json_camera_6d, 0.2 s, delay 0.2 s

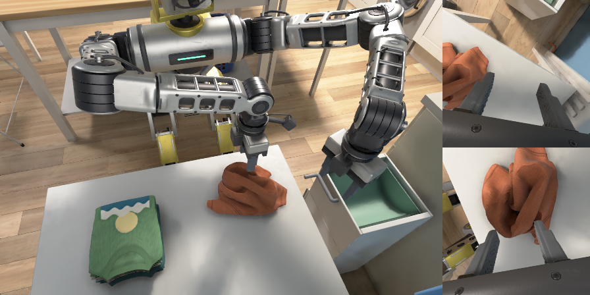R 68 27 719, -1 62 79, 24 76 -60, 50. L 262 79 630, -1 62 79, 52 67 -52, 60. Base. Camera 1439, 1 -62 -79
{"right": {"position": [0.068, 0.027, 0.719], "rotation": [0.971, -0.184, 0.155, 0.240, 0.764, -0.599], "gripper": 0.050}, "left": {"position": [0.262, 0.079, 0.630], "rotation": [0.851, -0.407, 0.331, 0.525, 0.673, -0.522], "gripper": 0.060}, "base": [0.000, 0.000, 0.000]}

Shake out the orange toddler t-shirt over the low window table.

{"right": {"position": [0.068, 0.027, 0.720], "rotation": [0.971, -0.181, 0.153, 0.237, 0.764, -0.600], "gripper": 0.045}, "left": {"position": [0.261, 0.079, 0.629], "rotation": [0.851, -0.408, 0.332, 0.526, 0.672, -0.522], "gripper": 0.060}, "base": [0.000, 0.000, 0.000]}
